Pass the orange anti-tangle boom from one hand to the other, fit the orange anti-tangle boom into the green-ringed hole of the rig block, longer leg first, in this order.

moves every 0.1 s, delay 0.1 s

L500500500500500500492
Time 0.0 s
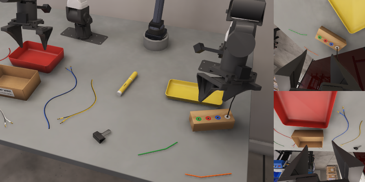C543 R410641453490591461599511502075 L547643394484592463592527527075

L499500500500503500500
L497499500501509499492
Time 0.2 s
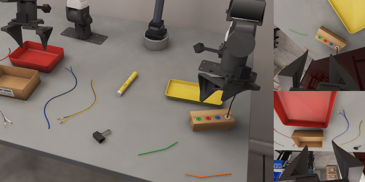C543 R410641453490591461599511502075 L547643394484592463592527527067

L494497497501518497500
L489494493502530496492
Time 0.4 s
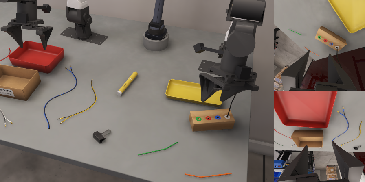C543 R410641453490591461599511502075 L547643394484592464593526524059

L483491484501541495500
L478488476499550495493
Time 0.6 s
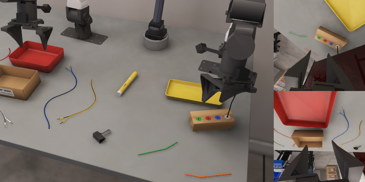C543 R410641453490591461599511502075 L546643392482593467596524514051

L477489467497557496500
L481493459496561497492
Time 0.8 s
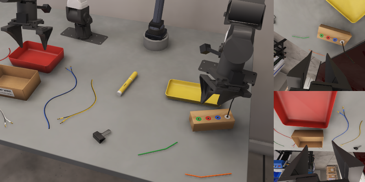C543 R410641453490591461599511502075 L544641389479593469598522499044

L488499453494563498500
L493506450493564500492
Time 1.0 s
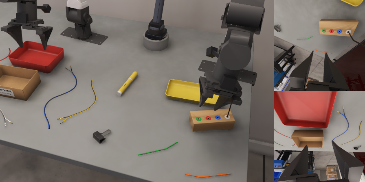C543 R410641453490591461599511502075 L541640383474593473595520476036

L499514448490564502500
L505523445487563503500
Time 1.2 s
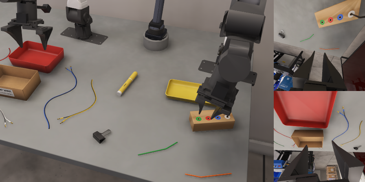C543 R410641453490591461599511502075 L540641374467592478583517447028

L512532447485562505500
L518541452483561507500
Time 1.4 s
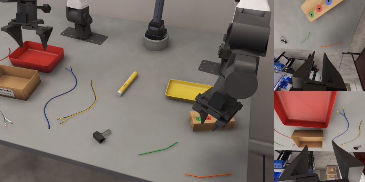C543 R410641453490591461599511502075 L541643368463591481572516433028

L521546461483558509500
L522548468482554510497
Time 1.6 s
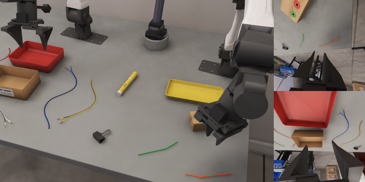C543 R410641453490591461599511502075 L546650361457589488549512414028

L518544473483545510500
L512539478486534509500
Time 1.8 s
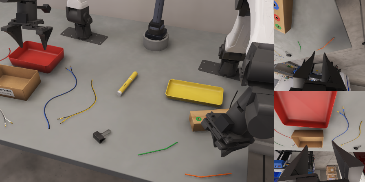C543 R410641453490591461599511502075 L550656358452587491531508405025

L507533485
hold
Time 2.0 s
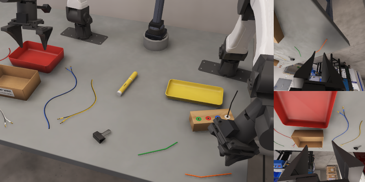C543 R410641453490591461599511502075 L552660355449586492519503402025

hold
hold
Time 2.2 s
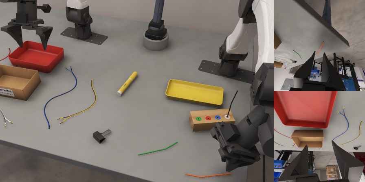C543 R410641453490591461599511502075 L552662354448585493514501401025

hold
hold
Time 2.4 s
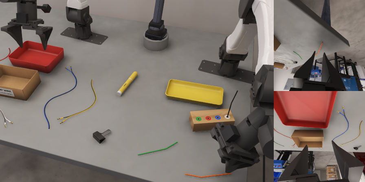C543 R410641453490591461599511502075 L552662354447585493512500401025

hold
L499510501
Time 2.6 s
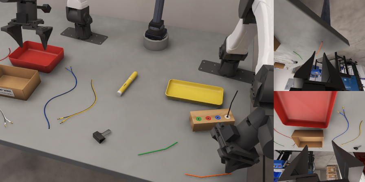C543 R410641453490591461599511502075 L552662354447584493512499401025

L500515501501501502500
L501521500500501502500
L501527501
